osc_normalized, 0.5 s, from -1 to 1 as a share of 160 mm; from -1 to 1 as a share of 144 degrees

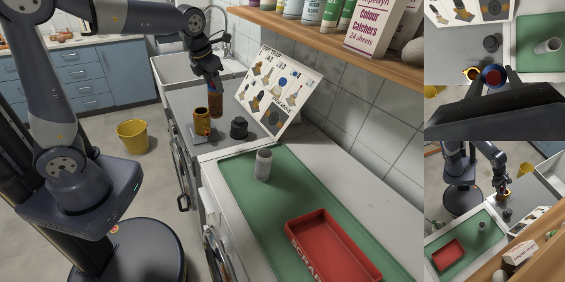R 394 360 1114, 22 26 -94, 76 -65 0, 50. Base. Camera 583 -300 1448, -23 73 -64, 96 27 -4

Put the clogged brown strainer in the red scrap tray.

[0.545, -0.496, -0.016, 0.002, 0.001, -0.078, 0.27, 0.000, 0.000, 0.000]
